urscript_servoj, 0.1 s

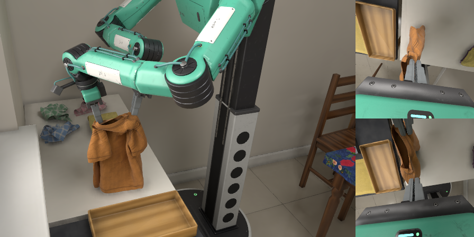R joints 52 -6 -88 95 40 -100 96, 398 176 1096, 21 -1 -98, 0 -100 1, 2. L joints 56 37 -76 98 73 -93 58, 516 175 1083, -22 1 -98, 0 -100 -1, 3. Torso joints 944. Base. Camera 679 1141 1633, -36 -80 -49, -92 38 7
servoj([0.9094, -0.0965, -1.5403, 1.6659, 0.7044, -1.7444, 1.6700]) # right
rq_move(251) # right
servoj([0.9798, 0.6431, -1.3310, 1.7052, 1.2671, -1.6281, 1.0189]) # left
rq_move(248) # left
set_torso([0.944])
set_base([0.000, 0.000, 0.0000])

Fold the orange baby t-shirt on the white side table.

servoj([0.8911, -0.0488, -1.5543, 1.6974, 0.6861, -1.7266, 1.6678]) # right
servoj([0.9654, 0.6008, -1.3421, 1.6766, 1.2433, -1.6134, 1.0327]) # left
rq_move(250) # left
set_base([0.000, 0.000, 0.0006])
